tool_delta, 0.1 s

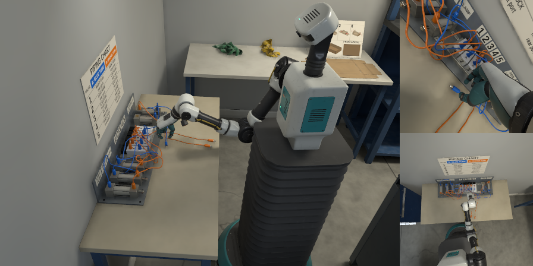R -154 949 1185, -2 99 14, -99 0 -14, 13, tips 15 27 124, 15 66 125, 6 44 74, -10 40 66, -22 39 60. Base. Camera 1864, 1 61 79, 100 -2 0

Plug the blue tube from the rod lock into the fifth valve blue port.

R501501515500500500501t500500500i500501500m500500500r500500500l500500500 B500500500
